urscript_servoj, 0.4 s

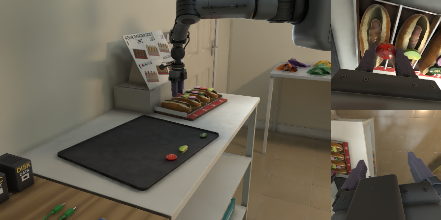R joints 160 26 -127 113 -68 56 -164, 391 -158 523, 0 0 -100, -50 -87 0, 94. L joints 92 71 -118 89 -64 2 -34, 428 515 100, 0 -1 -100, 63 -78 0, 43. Torso joints 638. Base. Camera -1037 1004 529, 91 -26 -32, -28 -96 0
servoj([2.7954, 0.4561, -2.2233, 1.9678, -1.1864, 0.9723, -2.8537]) # right
rq_move(0) # right
servoj([1.6086, 1.2449, -2.0631, 1.5455, -1.1146, 0.0308, -0.5862]) # left
rq_move(139) # left
set_torso([0.638])
set_base([0.000, 0.000, 0.0000])

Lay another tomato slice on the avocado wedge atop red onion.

servoj([2.7942, 0.4583, -2.2225, 1.9695, -1.1848, 0.9706, -2.8514]) # right
servoj([1.5728, 1.0327, -2.0539, 1.3623, -1.0974, 0.0949, -0.5451]) # left
rq_move(142) # left
